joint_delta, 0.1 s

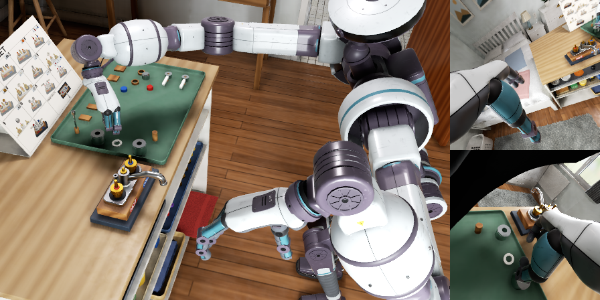R joints 117 10 -76 44 113 -92 -85, 877 44 928, 1 1 -100, -51 86 0, 25, tips 24 27 133, 25 90 135, 8 54 93. L joints 15 78 72 104 87 -108 3, 451 679 1229, 1 0 -100, -100 0 -1, 119, tips 21 14 152, 30 -130 154, 6 -130 154. Torso joints 351. Camera 505 1171 1927, 0 -73 -68, -100 -6 6

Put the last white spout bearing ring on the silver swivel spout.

R495478496453492465436499t500499500i500500500m501500500 L500500501501501499501500
